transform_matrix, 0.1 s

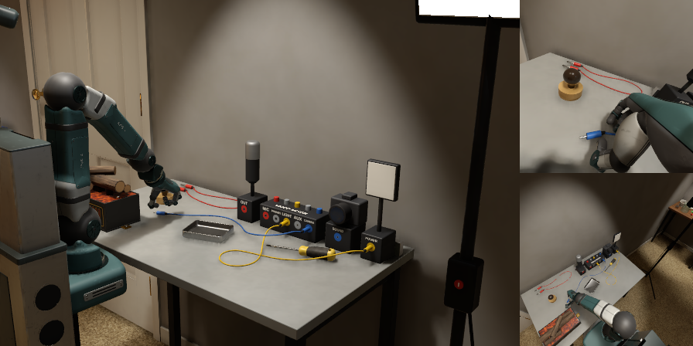R 434 139 29, 0 35 -94, 98 -19 -7, 17, tips 17 24 107, 17 70 108, 6 43 74. Camera -636 -1294 669, 70 66 -28, 69 -73 1
matrix: 0.205 0.979 0.000 0.434 0.916 -0.191 0.353 0.139 0.345 -0.072 -0.936 0.029; gripper: 0.017; thumb: 0.017 0.024 0.107; index: 0.017 0.070 0.108; middle: 0.006 0.043 0.074

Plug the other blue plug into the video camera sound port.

matrix: 0.197 0.980 -0.003 0.435 0.918 -0.183 0.353 0.143 0.345 -0.072 -0.936 0.022
